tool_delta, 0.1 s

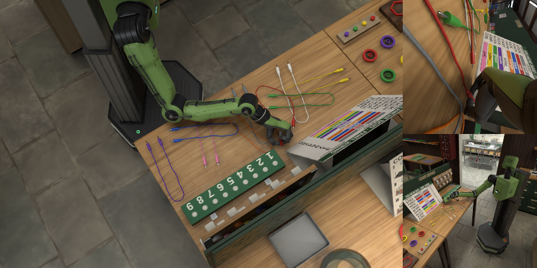R 212 1689 601, 16 67 -72, 98 0 22, 1, tips 17 34 106, 19 55 109, 7 46 62, -10 43 55. Base. Camera 2512, -5 93 36, 100 6 0

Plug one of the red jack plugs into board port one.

R506499503500501500499t502511494i502487492m500500501r500499500 B500500500
